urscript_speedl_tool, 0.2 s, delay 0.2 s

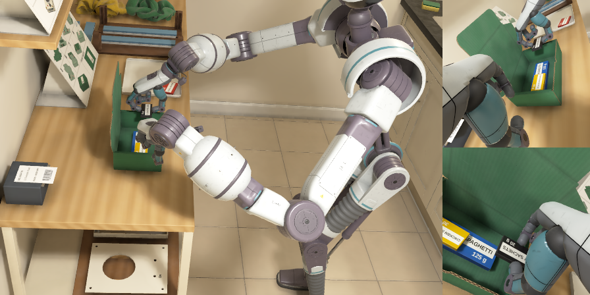R -144 1150 1661, -1 100 0, -100 -1 -5, 20, tips 24 30 133, 26 86 135, 9 56 78. L -104 1093 1356, -9 99 14, 54 17 -83, 23, tips 24 -28 133, 25 -89 135, 9 -54 93. Base. Camera 1246, 7 61 79, 99 -11 0

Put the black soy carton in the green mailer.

speedl(in_tool([0.015, 0.001, 0.002, 0.00, 0.00, 0.00]), a=5) # right
rq_move(245) # right
set_thumb([0.000, 0.000, 0.000]) # right
set_index([0.000, 0.000, 0.000]) # right
set_middle([0.000, 0.000, 0.000]) # right
speedl(in_tool([0.000, 0.000, 0.000, 0.00, 0.00, 0.00]), a=5) # left
rq_move(204) # left
set_thumb([0.000, 0.000, 0.000]) # left
set_index([0.000, 0.000, 0.000]) # left
set_middle([0.000, 0.000, 0.000]) # left
set_base([0.000, 0.000, 0.00])
